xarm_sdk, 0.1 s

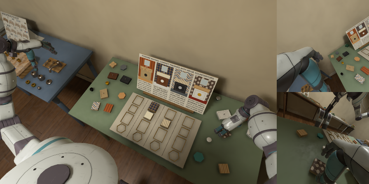R 673 -378 53, 0 0 -100, -76 65 0, 72, tips 21 12 153, 34 104 155, 9 105 155. L 439 673 484, 0 0 -100, -100 0 0, 119, tips 21 14 152, 34 -129 154, 9 -130 154. Base. Camera 160 -197 1143, 41 35 -84, 49 -86 -13
right.set_servo_cartesian([673.2, -378.1, 52.7, 179.9, -0.1, -130.5])
right.set_gripper_position(517)
right.move_thumb(21.2, 11.5, 153.0)
right.move_index(33.6, 104.1, 154.7)
right.move_middle(9.2, 104.5, 154.7)
left.set_servo_cartesian([438.7, 673.2, 483.7, -180.0, 0.3, -90.0])
left.set_gripper_position(850)
left.move_thumb(21.4, 13.7, 151.9)
left.move_index(33.9, -129.4, 153.7)
left.move_middle(8.9, -130.1, 154.5)
base.move(0.0, 0.0, 0.0)

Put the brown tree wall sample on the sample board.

right.set_servo_cartesian([673.8, -378.2, 49.1, 180.2, -0.3, -130.5])
right.set_gripper_position(521)
right.move_thumb(21.3, 11.7, 152.9)
right.move_index(33.6, 104.3, 154.7)
right.move_middle(9.2, 104.7, 154.8)
left.set_servo_cartesian([438.6, 673.0, 483.8, -180.0, 0.3, -90.0])
left.move_thumb(21.4, 13.6, 151.9)
left.move_index(33.1, -129.5, 153.6)
left.move_middle(9.0, -130.1, 154.5)
base.move(-0.2, -0.1, 0.0)
